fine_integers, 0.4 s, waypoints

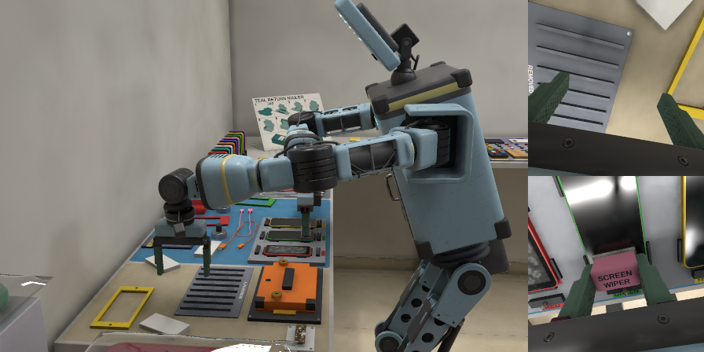R 342 21 893, 0 0 -100, 0 -100 0, 45. L 611 423 936, 1 0 -100, 100 2 1, 101. Base. Camera 266 1549 1486, 13 -96 -27, -99 -12 -2
34227,2065,89285,-31403,-54,-38,4471,61097,42341,93617,22002,22399,85,10120,0,0,0

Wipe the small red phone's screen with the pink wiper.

32485,7893,90285,-31367,-25,123,3473,61171,42365,93613,22002,22399,90,10119,-21,44,0
